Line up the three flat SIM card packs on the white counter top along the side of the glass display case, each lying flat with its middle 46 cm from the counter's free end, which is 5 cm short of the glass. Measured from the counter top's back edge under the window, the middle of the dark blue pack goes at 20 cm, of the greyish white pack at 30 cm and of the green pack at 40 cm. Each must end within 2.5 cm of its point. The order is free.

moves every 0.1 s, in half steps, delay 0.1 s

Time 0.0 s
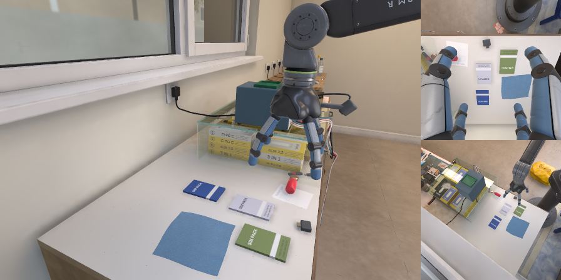C522 R545554371500600500406500466150t500414647i586500647m500586647r414500647e624474327

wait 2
R500496502502500500500
R501492504504500501500
R503484508508500501500
R506476511510500501500
R508468515514502502500
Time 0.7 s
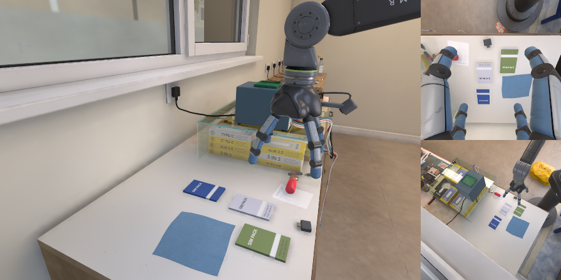C522 R545553371500600502406500466150t500414647i586500647m500586647r414500647e624473327

R509462520518502503500
R509454522522502503500
R511446524526500504500
R513438524528500504500
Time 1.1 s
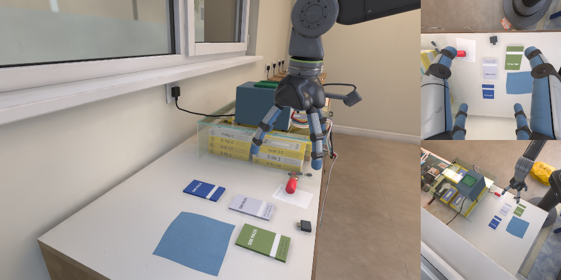C522 R546547374498599510406502467150t500414647i586500647m500586647r414500647e626470323

R514432526530500504500
R515426524534500503500
R515422524536500501500
R513420520539498498500
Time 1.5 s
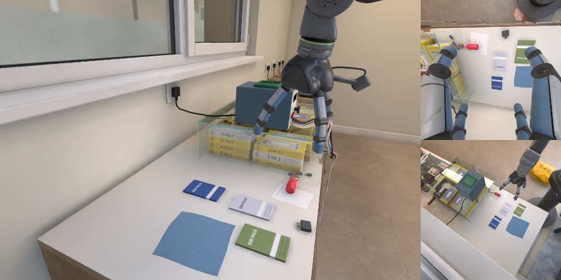C522 R548537379496597526405505468150t500414647i586500647m500586647r414500647e628464315

R511418520541498496500
R510416516543496494500
R506418511544494492500e493456424
R501420506544492490500e486456419
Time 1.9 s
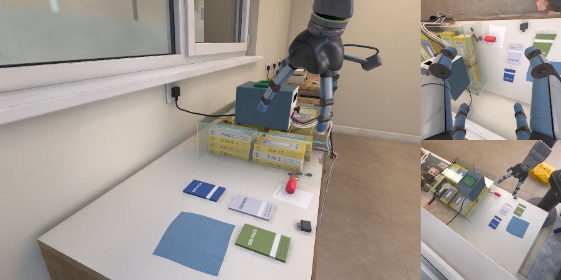C522 R550524382497589546406513469150t500414647i586500647m500586647r414500647e629458305

R496428501542490486500e474456417
R490436497543488482500e465456418
R485448494542484478500e455460419
R477462491538482475500e447462421
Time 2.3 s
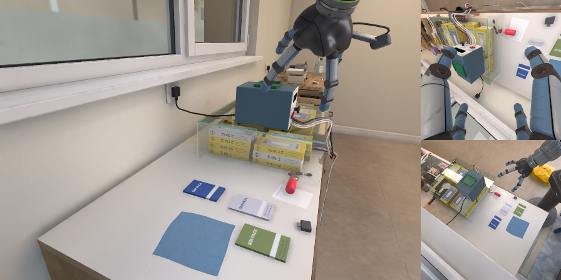C522 R550513384499578563408524468150t500414647i586500647m500586647r414500647e626451293

R471478490534480473500e436466428
R465496489533478468500e427470435
R459508492529474466500e419474444
R447516500528468462500e414480453
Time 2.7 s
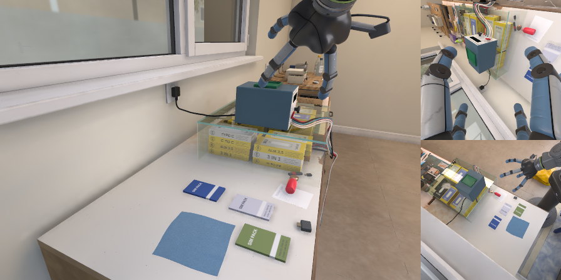C522 R547506383501563578416542467150t500414647i586500647m500586647r414500647e617445281

R430516510526458457500e408484464
R410516519525446453500e404490476
R391522525522436449500
R379536525518428444500
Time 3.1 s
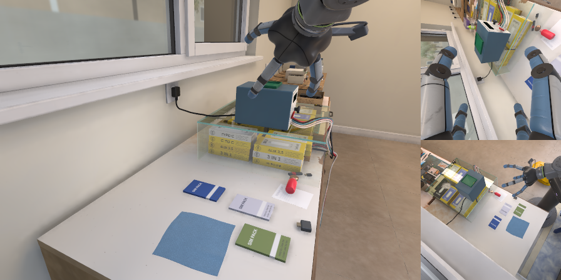C522 R536508383496549587437566460150t500414647i586500647m500586647r414500647e604442274

R375554522513424439500
R378570519512418431500e407512527
R384582517514414419500e413518540
R394586521520408406500e421522555
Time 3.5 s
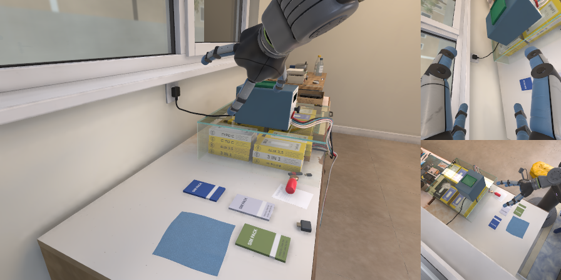C522 R517515387477546586479584450150t500414647i586500647m500586647r414500647e588443275

R401592524525402397500e428526564
R418584524529404399500e442528566
R430582522530406403500e452530566
R442580522531408410500e462532567
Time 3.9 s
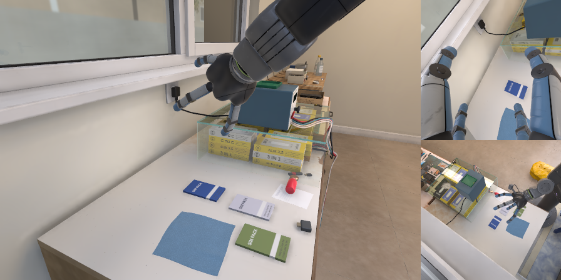C522 R501528390462552576545583466150t500414647i586500647m500586647r414500647e576447283

R453584519531410414500e469534570
R463588519530410419500
R469590516527412425500
R480588515526414431500
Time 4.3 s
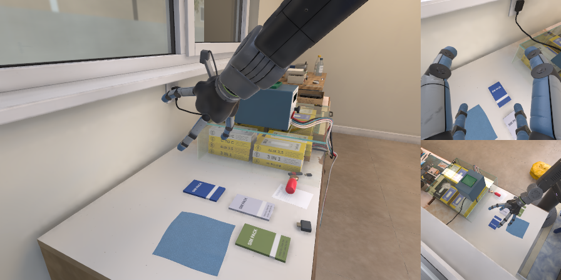C522 R493542393455561565585552511150t500414647i586500647m500586647r414500647e570452294

R486586514524416435500
R496584514523418441500
R500580512522420447500
R508576513521422453500
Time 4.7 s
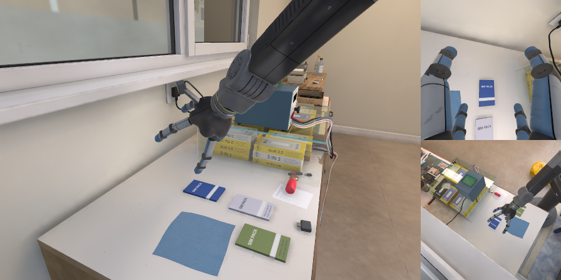C522 R490556395452570552582515555150t500414647i586500647m500586647r414500647e568458305

R512570514521426457500e518540567
R516564514520428462500e519540561
R518558515519432466500e520538556
R520552515517436470500e524536554
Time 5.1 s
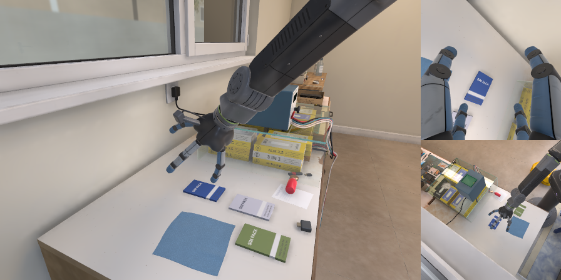C522 R491568396451577541553490584150t500414647i586500647m500586647r414500647e571464316

R522546515516440474500
R524542516516444476500
R526538516515450480500
R524532516515454482500
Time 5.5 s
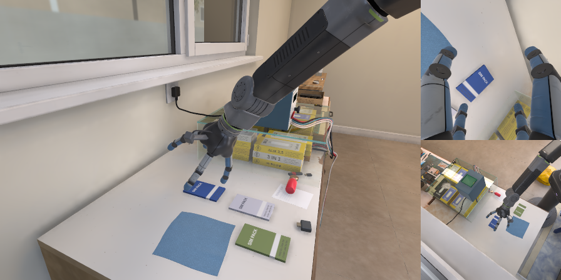C522 R495576398451581531520476595150t500414647i586500647m500586647r414500647e575470324

R524528516512458486500
R522522515512462488500
R522520515510466489500
R520516513509472491500
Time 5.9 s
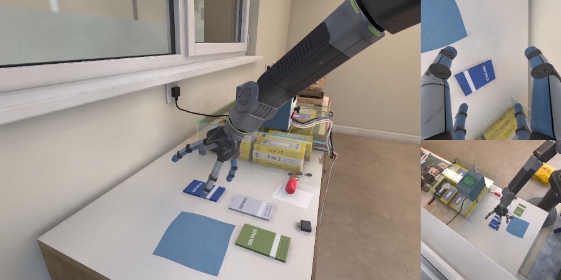C522 R498580401451584526495468595150t500414647i586500647m500586647r414500647e578474329

R517514511509476493500
R515512508507482493500
R509508507505486495500
R507504505505490497500
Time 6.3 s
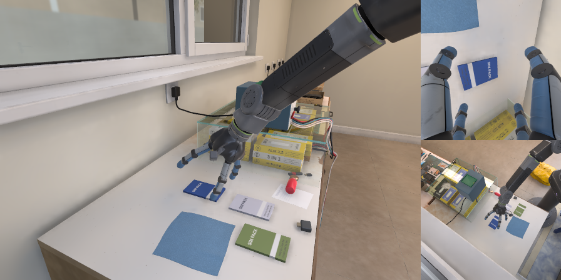C522 R501583402452584523480464591150t500414647i586500647m500586647r414500647e581477332

hold
hold
hold
hold
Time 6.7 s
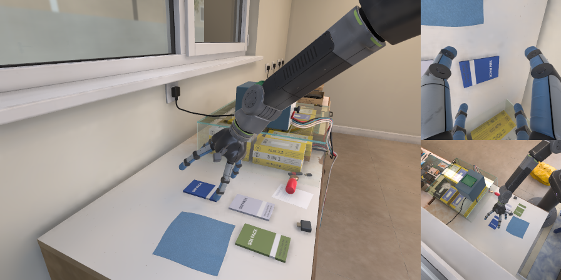C522 R502583403452585523476462589150t500414647i586500647m500586647r414500647e582477333

Rt500503500i497500500m500497500r503500500
Rt500509500i491500500m500491500r509500500
R500502500t500512500i488500500m500488500r512500500
Rt500510500i489500500m500489500r511500500
Rt500508500i489500500m500489500r511500500
Rt500506500i490500500m500490500r510500500
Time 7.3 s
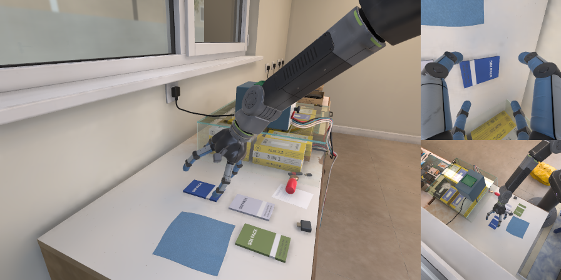C522 R502584403452585523476462589130t500427647i573500647m500573647r427500647e582477333

Rt500505500i496500500m500496500r504500500
Rt500506500i496500500m500496500r504500500
Rt500497500i497500500m500497500r503500500
Rt500499500i492500500m500492500r508500500
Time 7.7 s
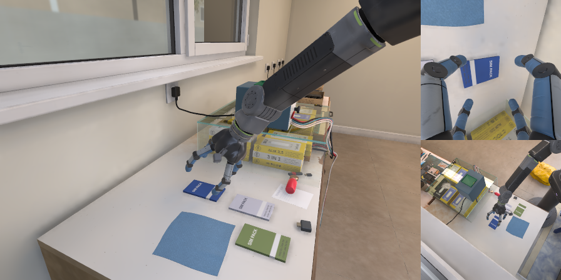C522 R502584403452585523476462589116t500434647i566500647m500566647r434500647e582477333

Rt500501500i499500500m500499500r501500500
Ri498500500m500498500r502500500
Rt500507500i495500500m500495500r505500500
R500502500t500503500i502500500m500502500r498500500
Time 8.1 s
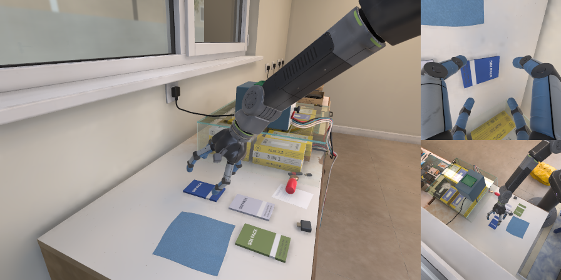C522 R502584403452585523476462589112t500434647i562500647m500562647r438500647e582477333

hold
R498506502
R498508502
R498510502
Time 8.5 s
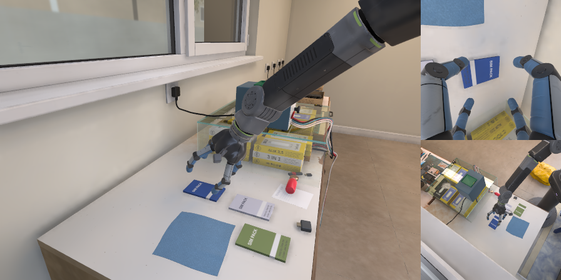C522 R502584403452585523476462589111t500437647i563500647m500563647r437500647e582478333

R498512502
R496514501
R495516503
R495518503
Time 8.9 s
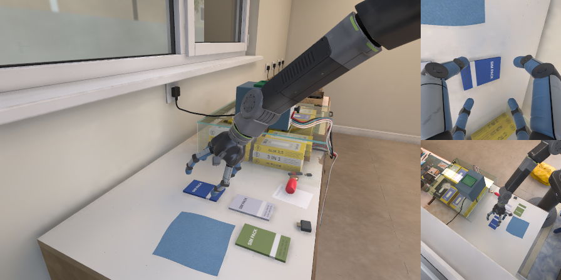C522 R502586403452585523476462589111t500437647i564500647m500564647r436500647e581479334

R495520503
R491528505
R489532504
R489530504
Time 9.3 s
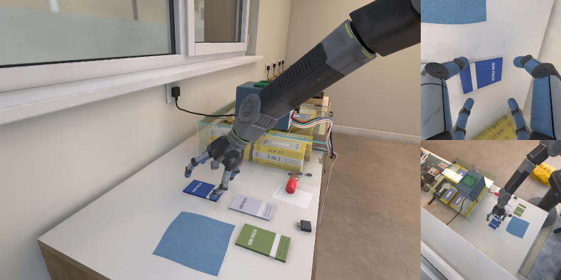C522 R501589404452585523476462589111t500437647i564500647m500564647r436500647e581481335

R492524503t500503500i498500500m500498500r502500500
R498518500t500505500i496500500m500496500r504500500
R504516499
R507514497i496500500m500496500r504500500
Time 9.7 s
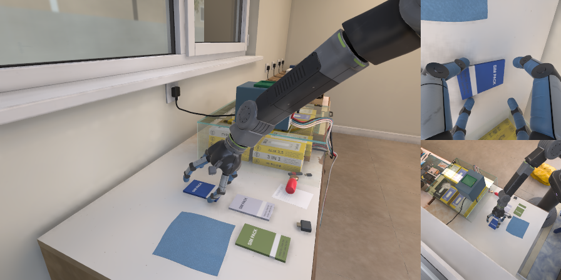C522 R500593405452585523476462589106t500440647i562500647m500562647r438501647e579484337

Ri496500500m500496500r504499500
Ri496500500m500496500r504498500
R502510498t500501500
Rt500501500
Ri496500500m500496500r505498500
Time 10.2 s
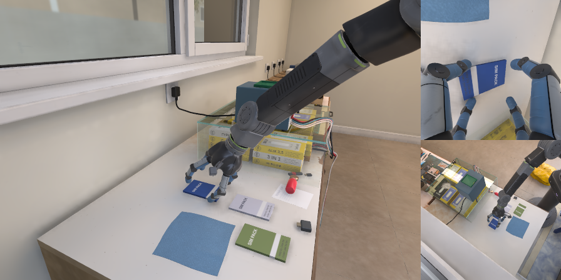C522 R500593404452585522476463590097t500444647i557500647m500557647r443502647e579484337

R502508502t500503500i492500499m500492499r509498500
R500508516t500504500i492500499m500492499
R499508536t500504500
R497506564i499500500m500499500r503498500
R495506586t500502500i502500500m500502500r501498500e492566529
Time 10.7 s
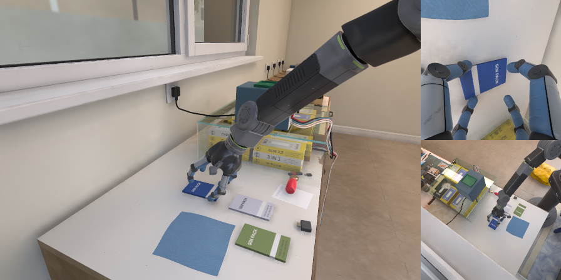C522 R500594406452585522476463590089t500445646i549500646m500549646r448502647e579486337

R494506608i503500500m500503500r500498500
R495506618t500501500i504500500m500504500r499498500
R496506613
R498506597
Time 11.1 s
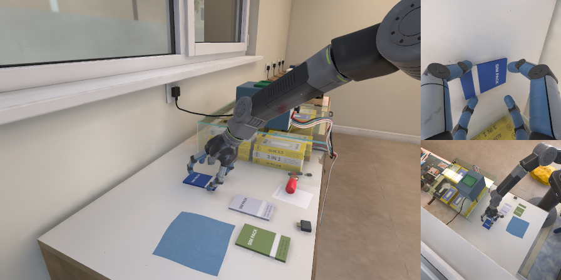C522 R499594420452585522475463590090t500445646i551500646m500551646r447502647e577497342

R498506570m500502500r499498500
R501506549i501500500
R500506528
Rr499498500
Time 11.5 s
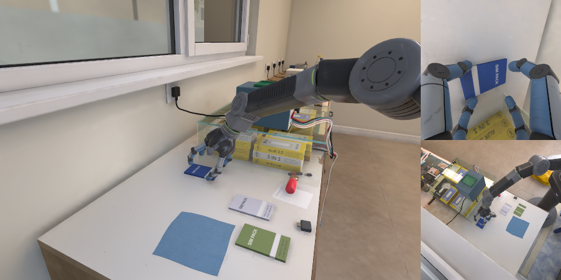C522 R498594433452585522476463590093t500445646i553500646m500554646r447502646e572511344

hold
Ri501500500
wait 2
R502500500t500500501
R502492500500500500500t500498500i503500500m500503500r497498500
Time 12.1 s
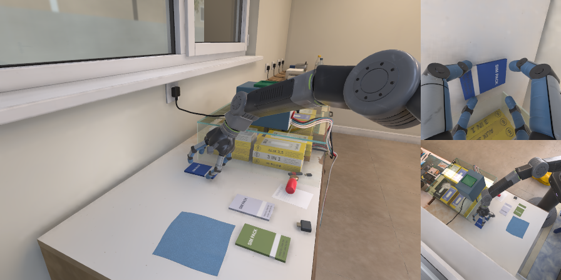C522 R498594435452585522476463589093t500445646i554500646m500554646r446502646e571514344

R507480493t500494500i507500500m500507500r492498500
R514466484t500492500i509500500m500509500r490498500
R527452468t500493500i508500500m500508500
R542446448498500498500
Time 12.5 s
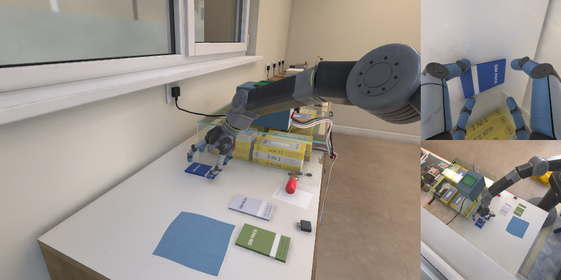C522 R499591434452585522476463590103t500440646i559500646m500559646r440500646e573511344

R557450426499500496500
R568456407497500495500
R576468396497500495500
R579478390497500495500
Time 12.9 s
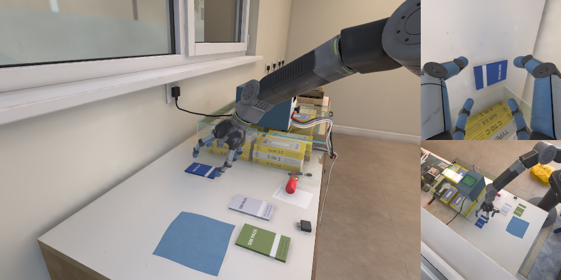C522 R506584425453586522475463590112t500436647i564500646m500564646r436500646e581491341

R579488388497500493500
R579494386
R578500384497500493500
R577506388495500495500
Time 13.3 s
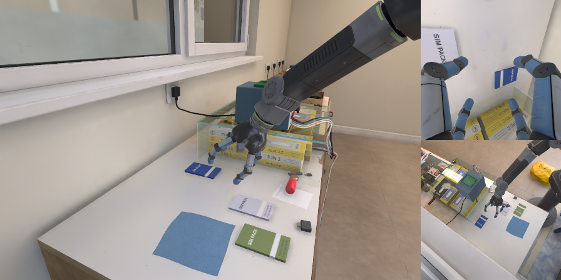C522 R519581408455587522475464590112t500436647i564500646m500564646r436500646e591475333

R570512395495498495500
R562516410497498495500
R547516428497498495500
R534514448
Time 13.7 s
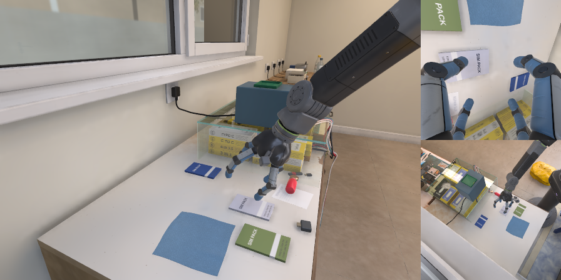C522 R530582391457588520474467590112t500436647i564500646m500564646r436500646e598465325

R521508469498500498500
hold
hold
hold
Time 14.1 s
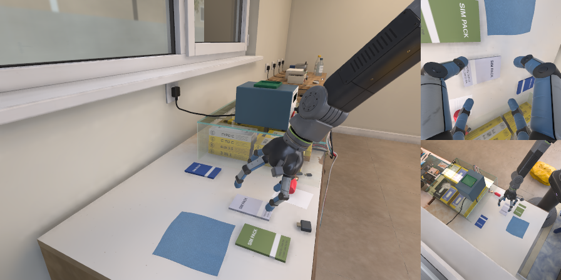C522 R535584385459589519473468591112t500436647i564500646m500564646r436500646e601463322

hold
R493522503
R489542506
R485554506
R487550506
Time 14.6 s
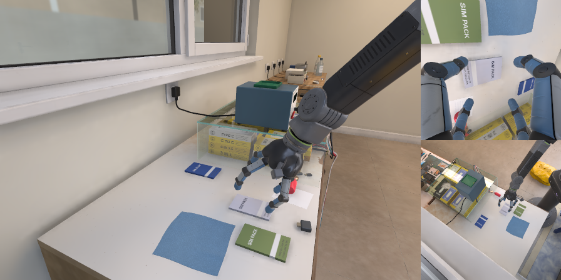C522 R534586385459589519473468591112t500436647i564500646m500564646r436500646e600464324

R489538504
R493528503t500506500i496500500m500496500r503500500
R500522500t500508500i494500500m500494500r506500500
R505516497t500507500
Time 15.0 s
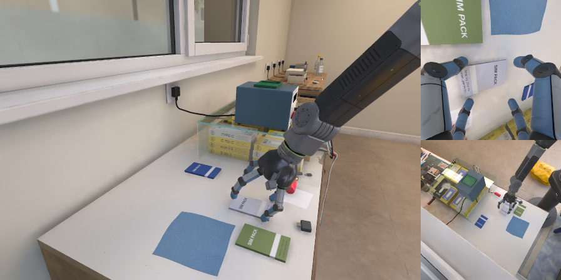C522 R532593386459589519473468591111t500437647i564500646m500564646r436500646e598468328

R507512497t500502500i494500500m500494500r506500500
hold
Rt500499500
Rt500499500
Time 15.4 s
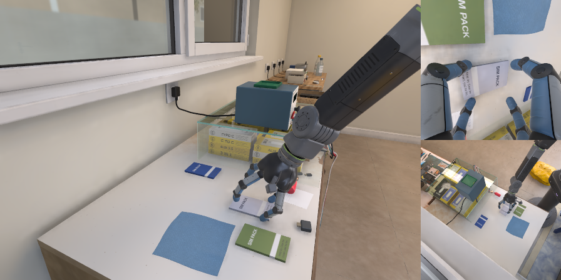C522 R533594386459589519473468591096t500444646i556500646m500556646r442501646e598469329

Ri498500500m500498500r504499500
Rt500502500i493500500m500493500r509498500
Rt500501500i495500500m500495500r507498500
R497506504500506500500i498500500m500498500r505498500
R496506512500514500500t500501500r502498500
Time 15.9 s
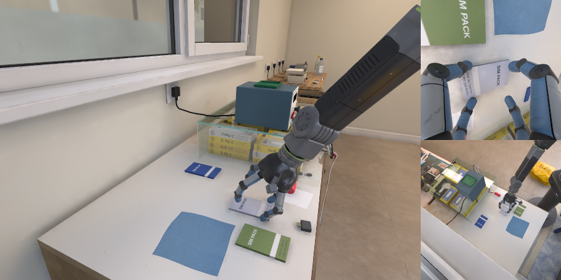C522 R533594385459589519473468591090t500445646i551500646m500551646r445502646e598469329

R491506521502524500500i502500500m500502500
R488506529502534500500
R485506534502542500500t500501501r501498501
R484506538502548500500i502500501m500502501
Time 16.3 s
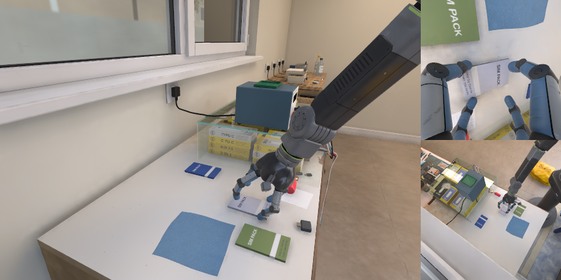C522 R532594388462590522482469593092t500444646i552500646m500552646r445502646e594469328

R484506542504552501500
R481506544504554501500i501500500m500501500
R481506546504554501500
R481508546504554501500
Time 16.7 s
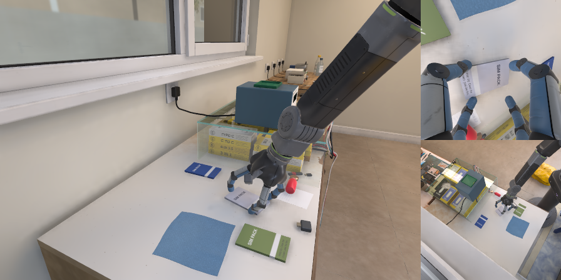C522 R530594394469590531506469595094t500444646i554500647m500554647r445502647e582468325

R481508546504554501500r500498500
R481508546504554501500
R479508547504554501500m500501500
R479508547504554501500
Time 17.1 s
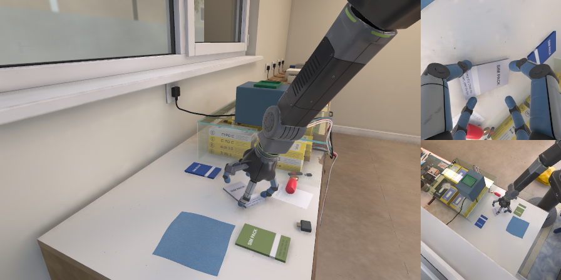C522 R528594401479590538532469589093t500444646i554500646m500554646r444502646e566470320

R479506547504554501500
R479506547504554501500i501500500
R479506547504556499500
R477506547504556499500
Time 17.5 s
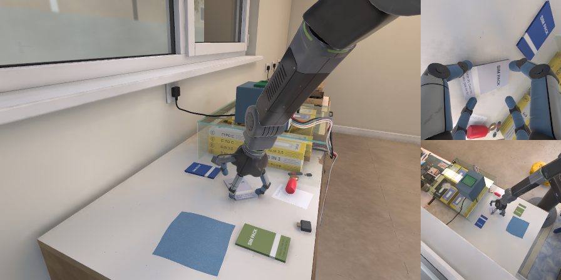C522 R525594408491590543556469577093t500445646i554500646m500554646r444502646e551477315

R477506547504554499500
R479506549504554501500
R479506549504554501500
R479506547502554500500
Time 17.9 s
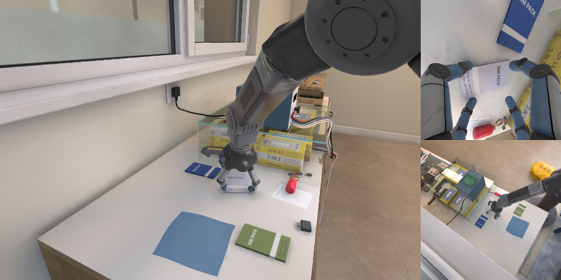C522 R523594415503590544576469558093t500445646i555500646m500554646r444502646e539490312

R482506542502548498500
R485506534502540498500
R488506525502530498500
R493506519502522498500
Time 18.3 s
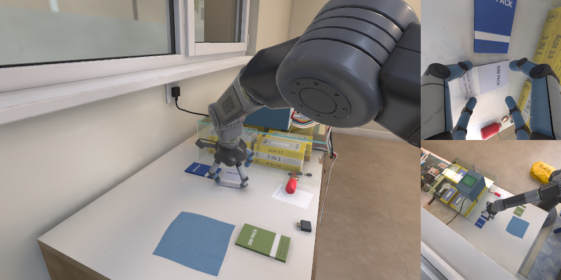C522 R520594422515590542588469536093t500446647i555500646m500554646r444502646e535503315

hold
hold
hold
hold
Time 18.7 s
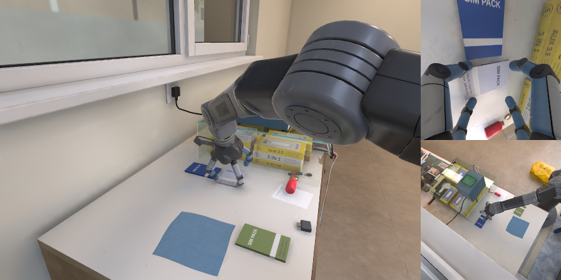C522 R519594424519589541591468528093t500446647i555500646m500554646r444502646e535508317

hold
R500500500t500499500i501500500m500501500r501498500
R500492500t500495500i504500500m500504500r498498500
R499480492500500500500t500492500i508500500m500508500r494498500
R499468482498496500500t500491500i509500500m500509500r493498500
R498464471494486497500t500494500r494499500
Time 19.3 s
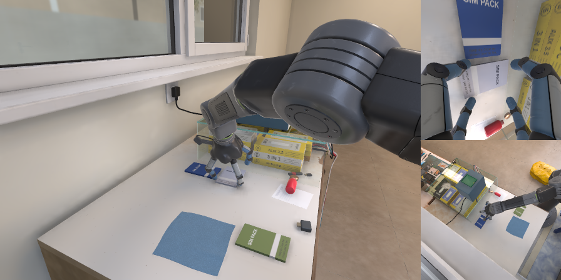C522 R519593424519589541591468528103t500440647i559500647m500559647r441501647e535507317

R501464464490476497500
R504468456487466494500i501500500
R506470448485460494500
R510474443483456493500
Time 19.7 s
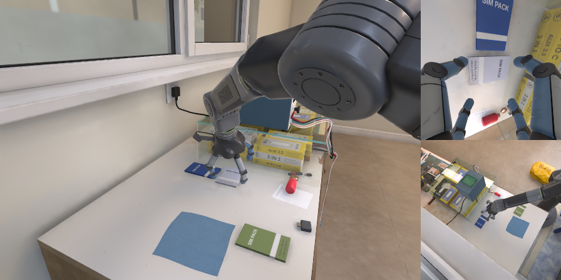C522 R519587418516591539586468540112t500436647i564500647m500564647r436500647e535499313

R511478437483454493500
R514482429482452495500
R515484423484452496500
R518486420484452496500
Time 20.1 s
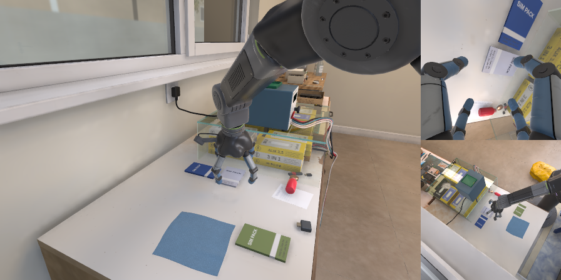C522 R521584408510594534572470563112t500436647i564500647m500564647r436500647e538487309

R518490418486452496500
R520492416486452498500
R523494414486452498500
R523496414488452500500
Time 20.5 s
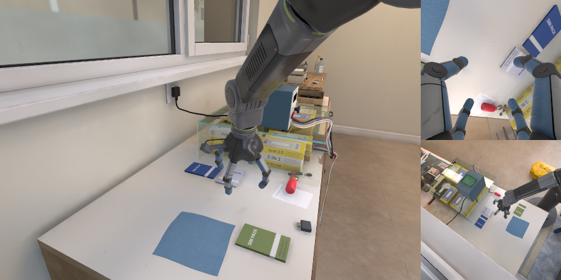C522 R524582396503596529552474581112t500436647i564500647m500564647r436500647e544475304

R523500414488452498500
R523502414490452501500
R523504414490452501500
R522504416492452501500
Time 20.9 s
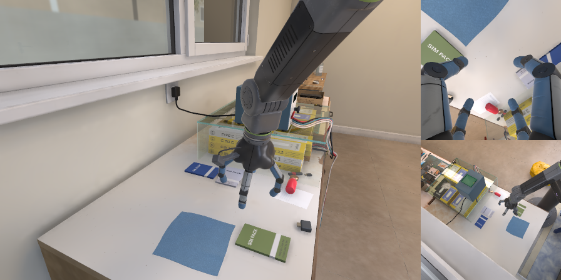C522 R527582382497597523529479593112t500436647i564500647m500564647r436500647e552465301

R522506416492452501500
R521506422493450503500
R519508424493450503500
R518510430493450505500
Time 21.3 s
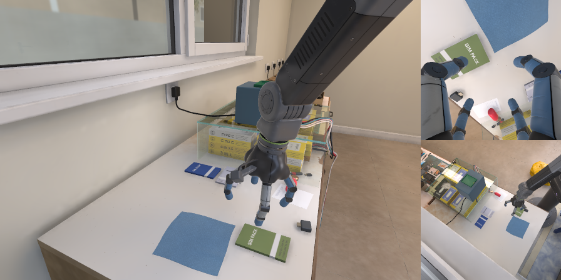C522 R531583369490598518504483598112t500436647i564500647m500564647r436500647e561458299

R516510434495452505500
R514510443495456505500
R511510453497460506500
R509508467497470504500
